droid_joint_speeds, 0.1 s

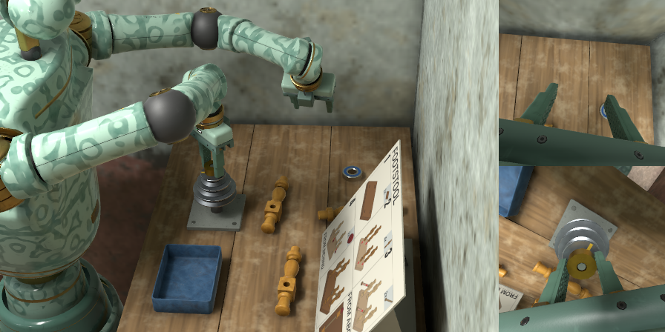R joints 117 -9 -112 90 -95 79 -152, 402 103 896, 0 0 -100, -67 74 0, 36. L joints 91 28 -76 75 112 -147 -3, 616 283 939, 9 49 -87, 98 -19 -1, 66. Torso joints 258. Base. Camera 659 -1313 1992, -10 79 -61, 100 8 -5

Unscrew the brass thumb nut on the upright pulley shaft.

[-0.06, 0.04, 0.05, -0.05, 0.05, 0.01, 0.35, 0.57, 0.01, 0.00, -0.01, 0.01, 0.01, 0.00, 0.01, 0.40, 0.000, 0.000, 0.000, 0.00]
